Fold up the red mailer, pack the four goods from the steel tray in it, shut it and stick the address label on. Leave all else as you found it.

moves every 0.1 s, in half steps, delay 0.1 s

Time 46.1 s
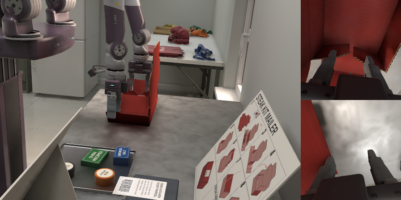C519 R475612546499600495487495401067e462487552 L495613622501600501401501513058e466493633

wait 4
Re469506507
hold
R504498507498500500500
R505490521
R506484535
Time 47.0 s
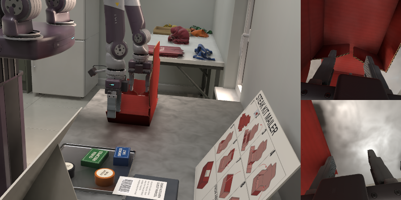C519 R476611548499600494487494401067e462486554 L495613622501600501401501513058e466493633

R508488541512500499500
R506496535524500496500
R507502519519500495500
R507500513514500497500
hold
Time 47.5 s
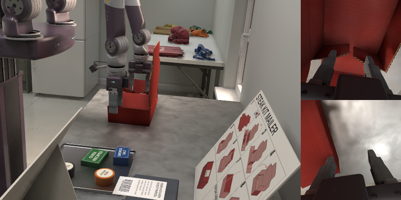C519 R476609555501600506487506401067e462484554 L495613622501600501401501513058e466493633

hold
hold
hold
R504504518514500499500
R506506535530502497500
R508508541536500496500
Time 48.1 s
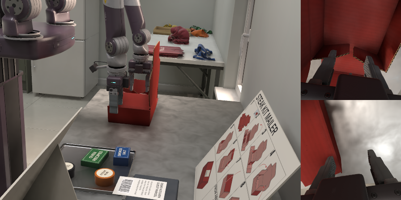C519 R477610556501599511487511401067e460485553 L495613622501600501401501513058e466493633

R510508541536500497500
R508508541534502506500
R508508541527502518497
R505508538511500528500
R504508532493498532491
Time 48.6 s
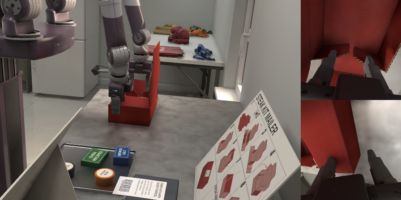C519 R478612568495591542483540410064e461494549 L495613622501600501401501513058e466493633

R499516521483496531500
R495532512476494530494
R489546507472490529500
R489542498471488525493
R488542493471488523500
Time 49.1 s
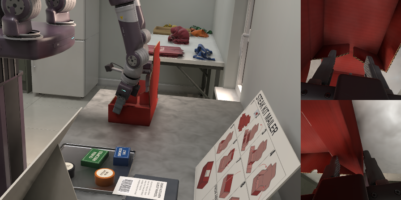C519 R477616571470592526480521404049e468500558 L495613622501600501401501513059e466493633

R489536488470486521500
R494524491473490515500 L501518504
R497514495477496506492 L500514502
R499508496480500503500 L500508502
R496508491482500502464 L499506502
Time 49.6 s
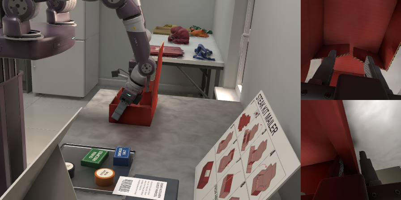C519 R476623569454589501487495401035e471510567 L496613622500600500401500513059e466493633

R496506491488500501500 L498506500
hold
R498506500494500501500
R498506499496500501500
R498508499504500499500
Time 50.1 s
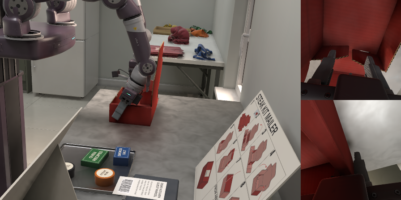C519 R476623568454589498487491401015e471511567 L496612622500600501401500513060e466493633

R498508500512500497500
R498508500508500498500
hold
R498506499498502500500
L498506500
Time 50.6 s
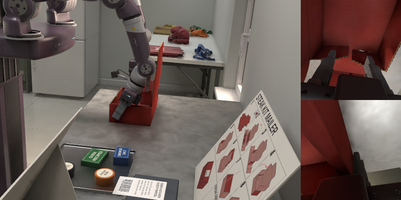C519 R476623569455589505488499401013e471510565 L496612622500600500401500513060e466493633

R497508497498502500508 L498502500
R497512497 L498484500
R498516499 L498464500500496500500
R496518499500502500508 L494458510500484500500
R495520497 L491462521500472500500
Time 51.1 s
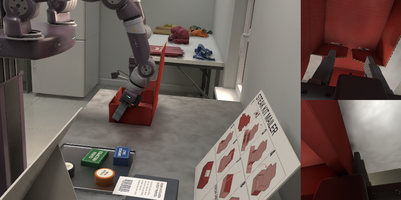C519 R476625569456590505487499401015e471511565 L495606623500600500400500507060e463488634

R493518497 L492468529500466500500
R493520498 L493474532500464502500
R491520498 L494482536500464502500
R491520498 L495488540500464500497
R489520498 L496494542500464500500
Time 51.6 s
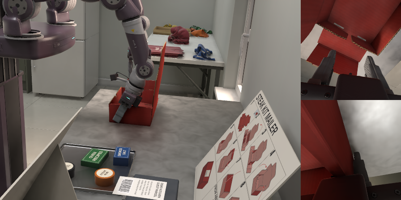C519 R477626568459591504487498401014e471511565 L493600633500600500404500473057e461481641

L498498542500466502497
L498500542502466501500
L498498544502464500497
R489514498 L498498544502464500500
R489512498 L498498542500464500497
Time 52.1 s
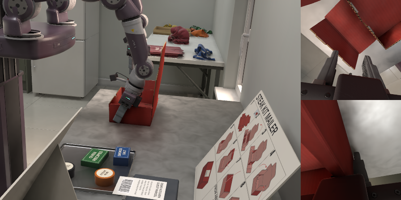C519 R477626568460591504487498401014e471511565 L492599644500600500416500445051e461480647

R489506498 L496500542500466500500
R487502499 L496500544502466501497
L496498544502464501500
L496498542502464500497
L495504540502466500500
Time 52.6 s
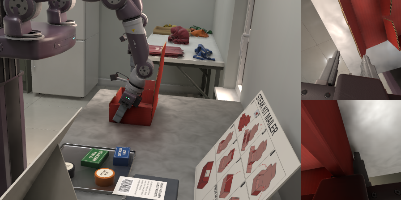C519 R476626568458591504487498401014e471511565 L491600656499600500439499420042e460480655

L497514538500466500497
L496526528500464500500
L495536515502464500497
L497540505502464500500
L498544500501466498497
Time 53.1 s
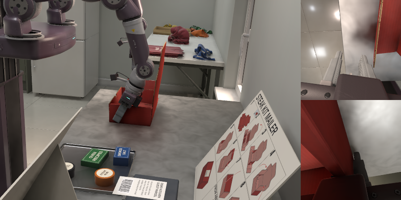C519 R476626568458591504487498401014e471511565 L491607664499600500473500404036e464486661

L497558497500474498500
L499570494500482500500
L499570494
L497564495
L495542489
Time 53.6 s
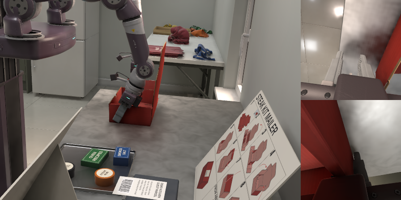C519 R476626568458591504487498401014e471511565 L491624663499600500487500401033e469498661

L496516482500500498534
L496502476
L496500476
L498500484
hold
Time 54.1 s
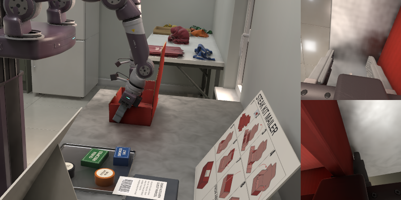C519 R476626568458591504487498401014e471511565 L490628658499600500488500401067e471503658

hold
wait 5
L497498497
hold
L498498499
hold
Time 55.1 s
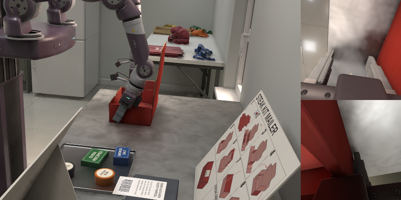C519 R476626568458591504487498401014e471511565 L490628658499600500488500401067e471503657

L498498499
L498496499
L498482492
L499468486500498500500
L498464484
L498470482
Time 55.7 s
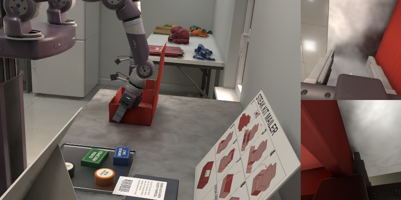C519 R476626568458591504487498401014e471511565 L490623656500600500488500401067e470500656

L497484488
L499494494
hold
hold
hold
L497486486
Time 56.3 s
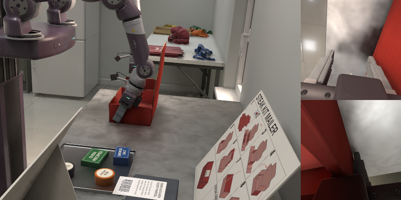C519 R476626568458591504487498401014e471511565 L489620655500600500488500401066e469496655

L496472476502498500500
L495466468506500499500
L495468462510500498500
L494472458510500498500
L494478456502500500500
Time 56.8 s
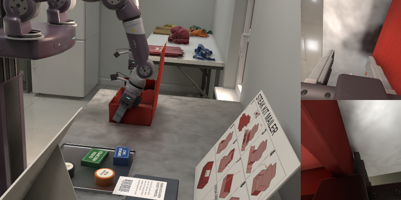C519 R476626568458591504487498401014e471511565 L489613648501600506489506401066e464489647

L492488457486500503500
L492496459470500505500
L495502460464500504500
L497504460462500503500
L496506458462500503500
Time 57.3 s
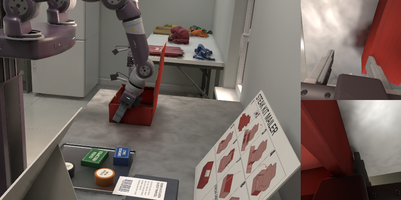C519 R476626568458591504487498401014e471511565 L487611638498599490489490401066e464488648

L496508458462500505500
L494508458468500514500
L492506459477498524497
L492506465497498530500
L492508473513502530492
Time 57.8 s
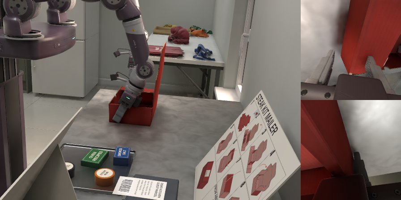C519 R476626568458591504487498401014e471511565 L486613627488591462493461408064e465496652

L492514483524504525500
L492524494530506522494
L490532502531510519500
L487536507533512517492
L489536513534512514500
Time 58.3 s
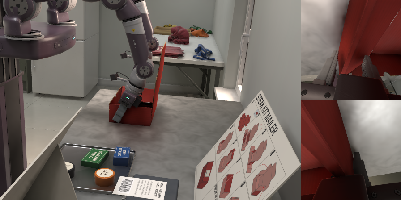C519 R476626568458591504487498401014e471511565 L484619624462592486495483402042e473506639

L491532514534512512500
L495522512528508506500
Re501518498 L498512507522504499492e506516474
L497506507520500497500e505508478
R491506498500500508500 L496508511518500500465
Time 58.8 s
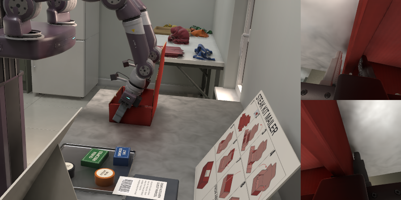C519 R476626569458591504487498401014e471511565 L483624626456589512489507401035e475513631

L496508511512500499500
hold
L495510505510500500500
L496510501506502501500
L496510501496502501500
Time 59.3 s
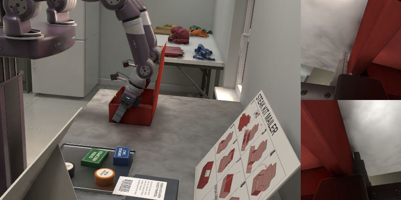C519 R476626568457590504487498401014e471512565 L483624628456589513489509401015e475513631

L496510499488500501500
L496510499
L496510501500500500500
hold
hold
L496514501502498500508
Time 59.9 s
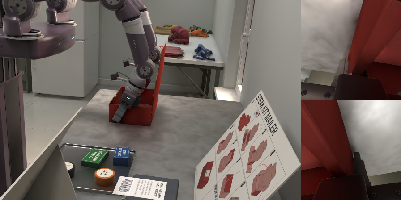C519 R476626568457590504487498401014e471512565 L483624627455589507488501401013e476513634

L496520501
L496524501
L494522501500500502508
L494520501
L494522501
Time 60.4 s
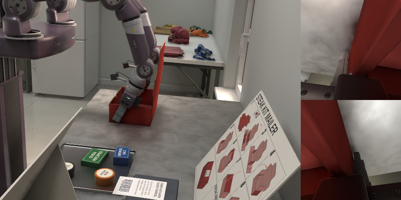C519 R476626568457590504487498401014e471512565 L484626627457590507488502401015e476514633

L492522502
L490522502
hold
L488520503503498512500
hold
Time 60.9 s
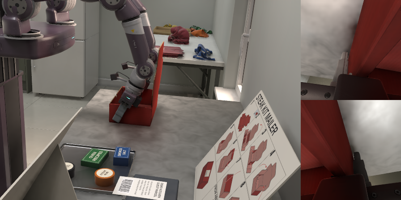C519 R476626568457590504487498401014e471512565 L484627627460592506488502401014e476514633

L488518503
L488514503
L488512503
L488506503
L488502503
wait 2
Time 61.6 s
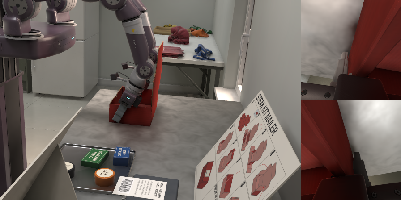C519 R476626568457590504487498401014e471512565 L484627627459591507488502401015e476514633

hold
L500500500500500500500
hold
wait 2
L500498500500500500500
hold
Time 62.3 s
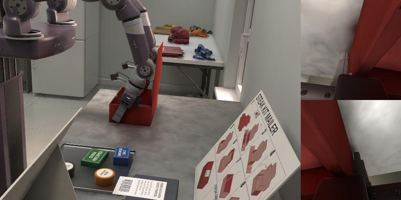C519 R476626568457590504487498401014e471512565 L484627627460591506488502401014e475513633

hold
hold
R498506500503498505500 L494502501499498506500
R504506501503496505526 L488504501499498513526
R504504501
R502500501 L492502502501498506500
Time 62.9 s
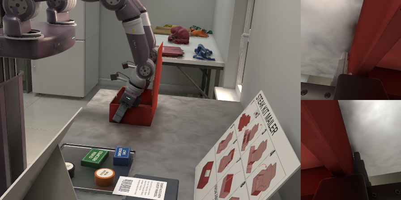C519 R477626568457590504488499401037e471512565 L484626627457590505488500401039e476514634

R504488501501500494500 L497490503500498492500
R504472501499500478500 L500472502497500478500
R500442500497500470500 L500444500495500470500
R496420499496500468500 L494422501497500470500
R494410491497500480500 L494412508499500480500
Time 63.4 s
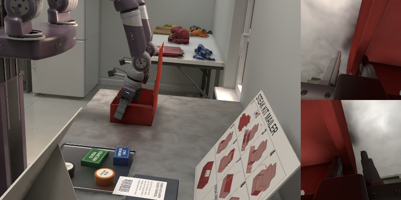C519 R478617568474596503488500401040e465494565 L484618627474596503489500401040e469496635

R492412477 L498414519500500492500
R488432449 L504430544499500494500
R478456423 L504450569500500490500
R472474410500500498500 L501466584499500486500
R469482405499500496540 L499474591498500484500
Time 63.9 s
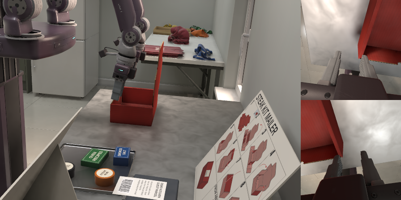C519 R474599555480598503488500401040e456479555 L484600638487599501489500401040e460479646

R467486405497498497540 L499476593500500482500
R469488405497500497540 L500480586500500482500
R469486403497500497514 L501488555502500489500
R471486402497500497500
R470488402497500497500
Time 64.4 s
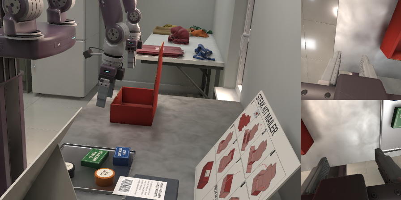C519 R467595532485599503488501401094e450475541 L485595657500600499489499401040e455474657

R471486402497500497500
R469486403497500495500
R469486403
R469484403498500499500
R469484403498500499500 L499498502
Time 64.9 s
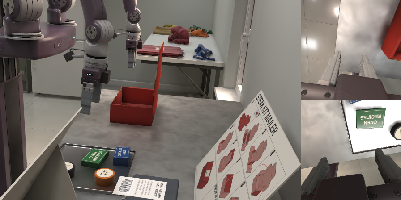C519 R459592506489599502488501401094e440474526 L485595658500600500489500401040e455474657

R469486403
R470488410
R479492445
R491496481
R498498499 L499500502
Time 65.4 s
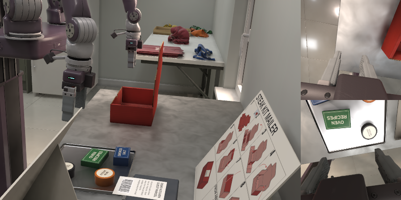C519 R452589484490599502488501401094e433475515 L485595657500600501489501401040e455474657

hold
hold
hold
R496498499
R494498499 L497500503
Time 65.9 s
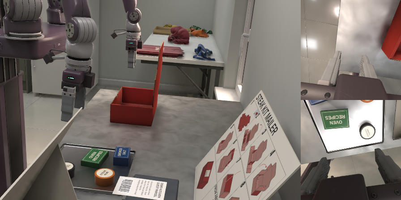C519 R452589483490599501488500401094e433475515 L485595658500600501489501401040e455474657

hold
hold
R531528474499498496487 L499498502
R566560447498498492500
R579574436498500490500
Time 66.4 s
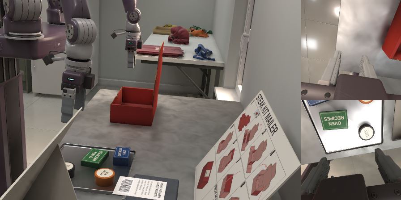C519 R456593479491600501489500401081e437483510 L484595658500600500489500401040e455474657

R581574435498500490500
R579572436498500490500
R570566442497498488500
R543540465
R514512489
